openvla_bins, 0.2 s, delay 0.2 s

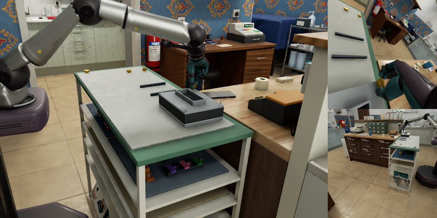R 117 -101 1121, -1 92 39, 26 -37 89, 31, tips 15 24 124, 24 70 125, 6 70 126, -10 40 66, -22 39 59. Base. Camera 1294, 2 -92 -40

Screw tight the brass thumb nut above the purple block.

127 128 128 128 122 126 83 128 128 128 128 128 128 128 128 128 128 128 128 128 128 128 128 128 128
